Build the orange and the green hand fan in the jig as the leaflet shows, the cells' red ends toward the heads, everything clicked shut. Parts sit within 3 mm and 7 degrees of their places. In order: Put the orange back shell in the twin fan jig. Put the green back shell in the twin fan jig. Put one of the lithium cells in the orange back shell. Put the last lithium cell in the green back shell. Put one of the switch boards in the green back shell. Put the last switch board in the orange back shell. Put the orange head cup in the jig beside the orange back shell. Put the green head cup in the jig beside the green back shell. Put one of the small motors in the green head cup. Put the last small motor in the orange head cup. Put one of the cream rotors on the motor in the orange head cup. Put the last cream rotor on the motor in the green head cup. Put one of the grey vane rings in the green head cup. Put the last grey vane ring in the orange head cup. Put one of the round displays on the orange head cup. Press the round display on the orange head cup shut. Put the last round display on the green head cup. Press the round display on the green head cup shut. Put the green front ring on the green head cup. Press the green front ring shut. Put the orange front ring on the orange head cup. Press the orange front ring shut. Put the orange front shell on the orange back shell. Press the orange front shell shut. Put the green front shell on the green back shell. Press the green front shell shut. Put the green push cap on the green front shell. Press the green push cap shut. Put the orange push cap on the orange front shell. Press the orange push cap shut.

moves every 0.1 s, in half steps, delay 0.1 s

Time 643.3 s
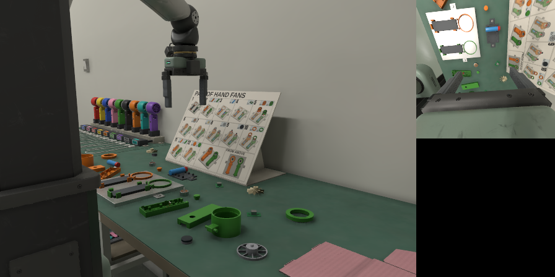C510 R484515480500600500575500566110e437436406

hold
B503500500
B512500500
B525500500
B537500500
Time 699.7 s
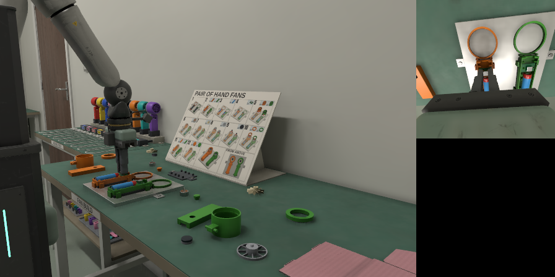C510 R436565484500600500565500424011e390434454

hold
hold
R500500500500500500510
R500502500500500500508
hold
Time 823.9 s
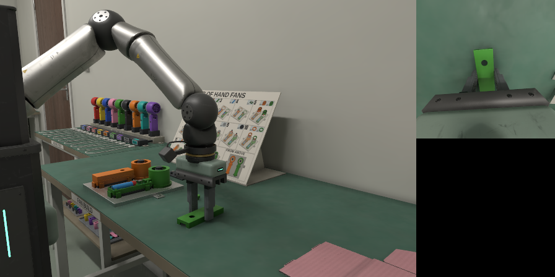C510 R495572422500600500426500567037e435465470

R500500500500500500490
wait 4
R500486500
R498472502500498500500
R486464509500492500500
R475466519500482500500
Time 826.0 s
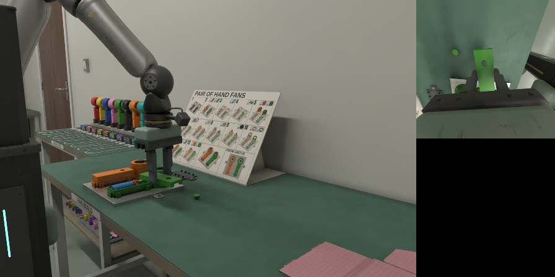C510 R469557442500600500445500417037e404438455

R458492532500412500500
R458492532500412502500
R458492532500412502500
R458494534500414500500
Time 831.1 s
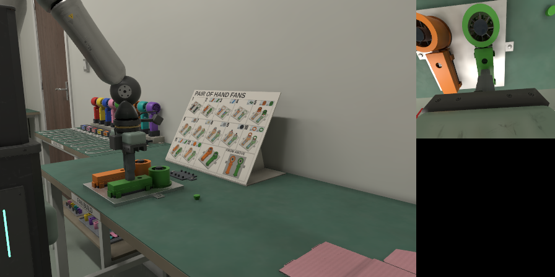C510 R447563460500600500565500424000e393433448

R500530500
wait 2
R500514500
R500500500
R502486498
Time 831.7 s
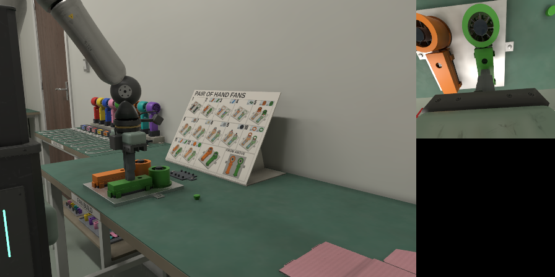C510 R447563460499600500565500424000e393433447

R510476498
R536476492
R567484487500500500530
R593496483
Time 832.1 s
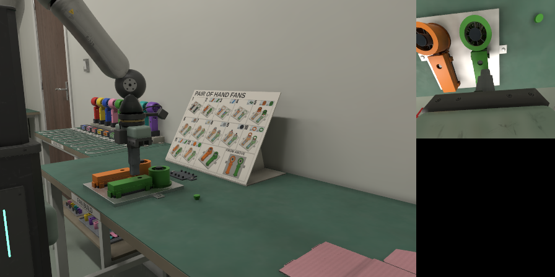C510 R453558458500600500565500424000e392433446

R609506481
R615516478
R613520476500498498500
R597520479
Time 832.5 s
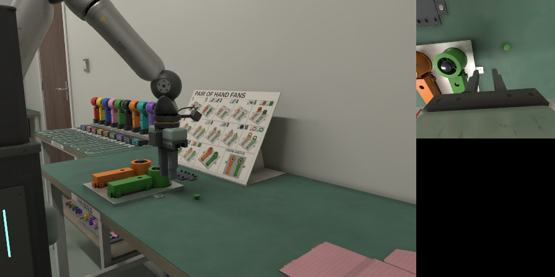C510 R476560454499600500565500424030e407439454

R577522484
R550522490
R526520497
R510512500
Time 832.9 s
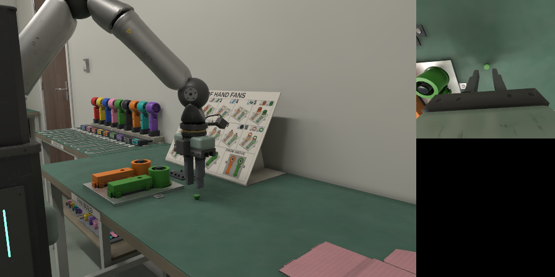C510 R491565451500600500566500425030e421448457

hold
hold
hold
R500506500
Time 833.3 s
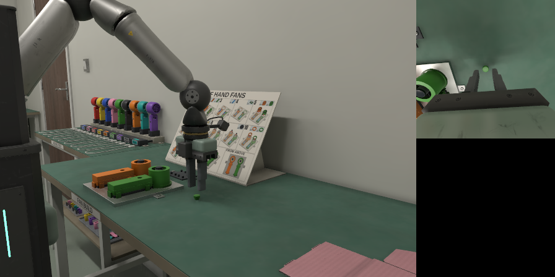C510 R492566451500600500566500425030e423449458

R500512500
R500518500
R500520500
R500518500
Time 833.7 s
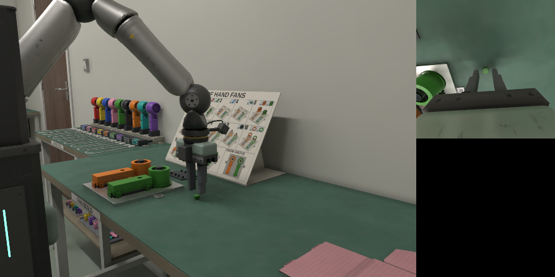C510 R492569451500600500566500425030e424450458

R500514500
R500510500
hold
R500502500
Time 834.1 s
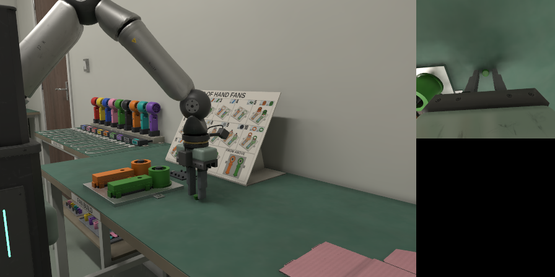C510 R492571451500600500566500425030e426451459

R500502500500500500470
hold
hold
hold
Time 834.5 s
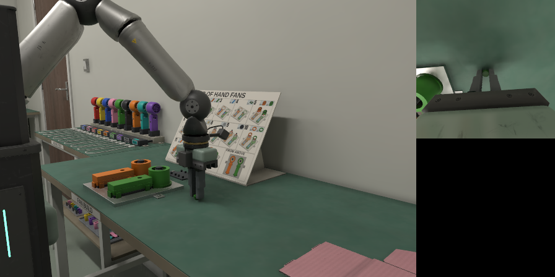C510 R492572451500600500566500425015e426451459

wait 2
R500486500
R494470500
R468458510
R439456521
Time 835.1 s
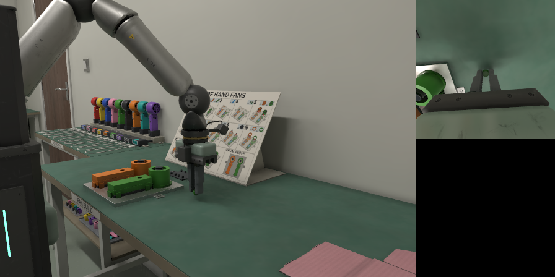C510 R491567451500600500566500425015e424450458

R413454532
R396454537
R390458537
R394468535
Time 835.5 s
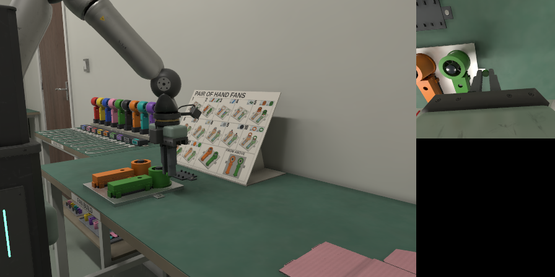C510 R471557458501600500566499425015e406439455

R411486530
R433502523
R463514514
R486518505
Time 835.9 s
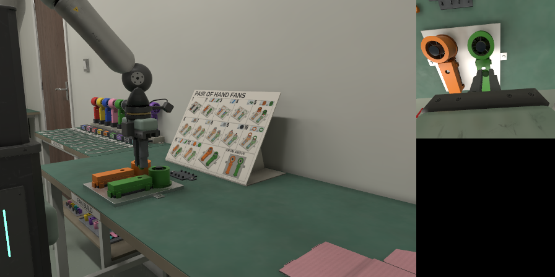C510 R453555464500600500566499425015e391433447

R500516500
R502508500
hold
hold
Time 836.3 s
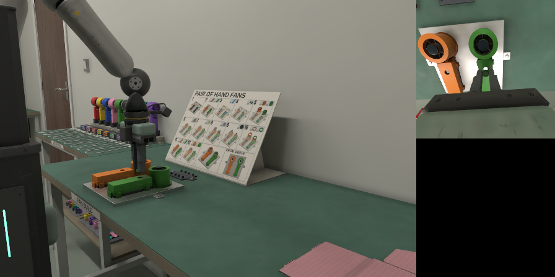C510 R453558464500600500566500425015e392433449

R500500500
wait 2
R500506500
R500512498
R500514498
R500512500
R500510502
